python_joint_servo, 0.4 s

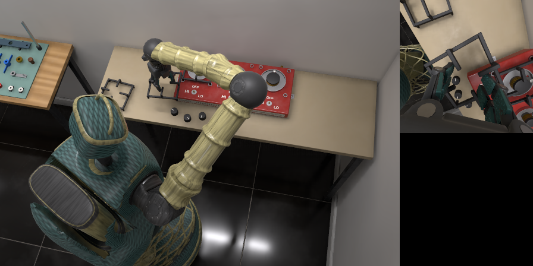R joints 131 11 71 117 -56 -66 15, 484 160 972, -1 0 -100, 97 -24 -1, 60. Torso joints 506. Base. Camera -60 -636 2482, 27 31 -91, 63 -77 -8
arm.servo_j([2.283, 0.193, 1.237, 2.050, -0.973, -1.144, 0.269])
arm.gripper.move(0.060)
torso.move(0.506)
base.move(0.000, 0.000, 0.000)

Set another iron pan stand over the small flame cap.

arm.servo_j([2.271, 0.322, 1.200, 1.959, -0.970, -1.253, 0.099])
arm.gripper.move(0.050)
